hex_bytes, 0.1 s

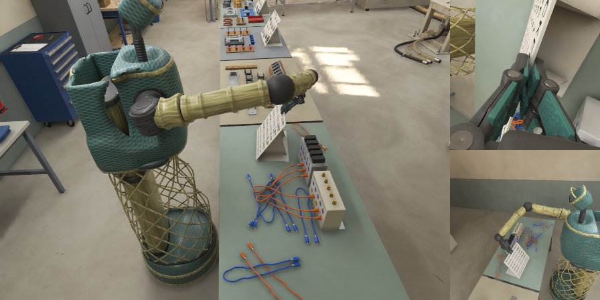R 294 881 1369, -49 87 6, 86 50 -9, 3. Base. Camera 1141, -3 65 76, 100 5 0

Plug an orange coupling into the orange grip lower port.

8037BC81C800800800FFF800800800
